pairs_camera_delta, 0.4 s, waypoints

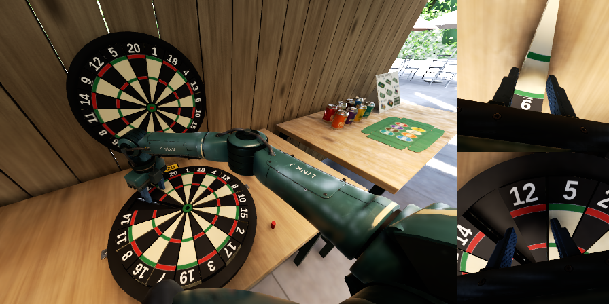R -255 141 532, -3 80 59, 40 -53 74, 51. L -471 406 194, 0 81 59, 86 -30 41, 42. Base. Camera 1274, 0 -81 -58

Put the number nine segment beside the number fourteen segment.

R: position x=+1 y=-12 z=-9 rotation rx=+0.1 ry=-0.2 rz=-0.2 grip=+1 | L: position x=+0 y=-20 z=-13 rotation rx=+0.0 ry=+0.5 rz=-0.2 grip=-6 | base forward=+0 left=+0 turn_left=+0.0
